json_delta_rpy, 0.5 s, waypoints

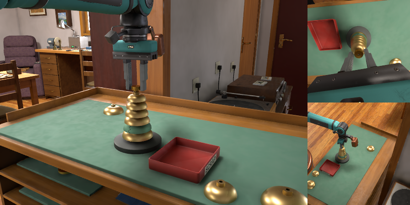R 734 34 184, -1 0 -100, -9 100 0, 33. Camera 137 -337 341, 85 45 -28, 47 -89 -1

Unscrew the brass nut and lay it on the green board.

{"arm": {"position": {"x": 0.0, "y": 0.5, "z": 0.6}, "rotation": {"roll": 0.0, "pitch": -0.2, "yaw": -68.9}}}
